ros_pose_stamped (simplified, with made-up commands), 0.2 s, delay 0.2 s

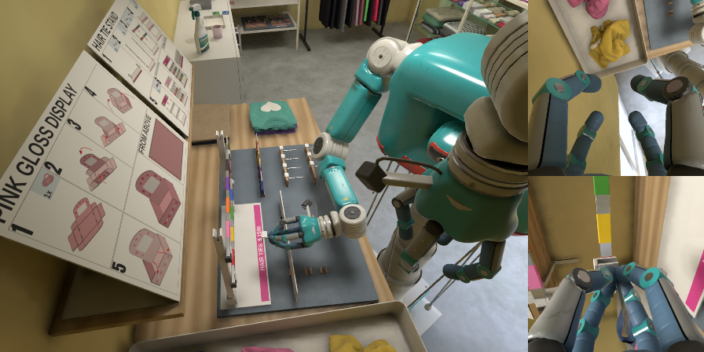R 497 -173 164, 84 -49 -23, 23 70 -68, 0, tips 0 -7 123, 7 0 123, 0 6 124, -6 0 123. L 503 141 552, 0 0 -100, 0 -100 0, 42, tips 0 28 123, 28 0 123, 0 -28 123, -28 0 123. Base. Camera 750 185 861, -37 -58 -72, -82 57 -3
right_pose: {position: {x: 0.4969, y: -0.1732, z: 0.1638}, orientation: {x: -0.093, y: 0.777, z: -0.377, w: 0.495}}
right_gripper: {position: 0.0000}
right_thumb: {thumb_x: 0.0000, thumb_y: -0.0067, thumb_z: 0.1234}
right_index: {index_x: 0.0072, index_y: 0.0000, index_z: 0.1227}
right_middle: {middle_x: 0.0000, middle_y: 0.0061, middle_z: 0.1238}
right_ring: {ring_x: -0.0062, ring_y: 0.0000, ring_z: 0.1231}
left_pose: {position: {x: 0.5026, y: 0.1414, z: 0.5516}, orientation: {x: -1.000, y: 0.000, z: 0.001, w: 0.000}}
left_gripper: {position: 0.0421}
left_thumb: {thumb_x: 0.0000, thumb_y: 0.0278, thumb_z: 0.1234}
left_index: {index_x: 0.0277, index_y: 0.0000, index_z: 0.1232}
left_middle: {middle_x: 0.0000, middle_y: -0.0277, middle_z: 0.1233}
left_ring: {ring_x: -0.0277, ring_y: 0.0000, ring_z: 0.1233}
base: {forward: 0.0000, left: 0.0000, turn_left: 0.000}

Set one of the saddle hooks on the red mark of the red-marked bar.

right_pose: {position: {x: 0.5727, y: -0.1661, z: 0.1715}, orientation: {x: -0.092, y: 0.771, z: -0.382, w: 0.502}}
right_thumb: {thumb_x: 0.0000, thumb_y: 0.0000, thumb_z: 0.1201}
right_index: {index_x: -0.0009, index_y: -0.0010, index_z: 0.1181}
right_middle: {middle_x: 0.0000, middle_y: -0.0040, middle_z: 0.1181}
right_ring: {ring_x: 0.0016, ring_y: -0.0010, ring_z: 0.1183}
left_pose: {position: {x: 0.5026, y: 0.1416, z: 0.5516}, orientation: {x: -1.000, y: 0.000, z: 0.000, w: 0.000}}
left_gripper: {position: 0.0420}
left_index: {index_x: 0.0285, index_y: 0.0000, index_z: 0.1233}
left_middle: {middle_x: 0.0000, middle_y: -0.0285, middle_z: 0.1233}
left_ring: {ring_x: -0.0285, ring_y: 0.0000, ring_z: 0.1233}
base: {forward: -0.0002, left: 0.0000, turn_left: 0.000}
